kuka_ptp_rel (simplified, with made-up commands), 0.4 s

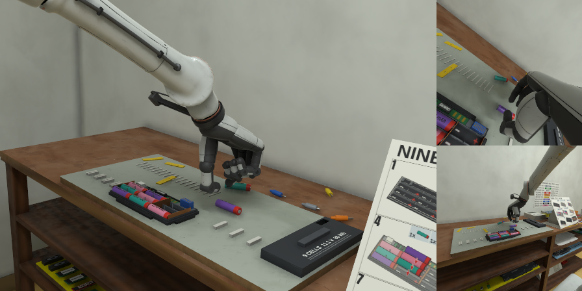R joints 16 8 114 16 26 -39, 636 -111 62, 1 1 -100, 100 -5 1, 11, tips 24 44 155, 25 90 156, 9 62 105, -14 57 94, -30 55 85. Torso joints 372. Base. Camera -110 -701 437, 74 61 -28, 64 -76 5

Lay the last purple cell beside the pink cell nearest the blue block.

PTP_REL {A1 0.15, A2 0.68, A3 -0.69, A4 1.02, A5 -0.18, A6 -1.16}
GRIP(10.3)
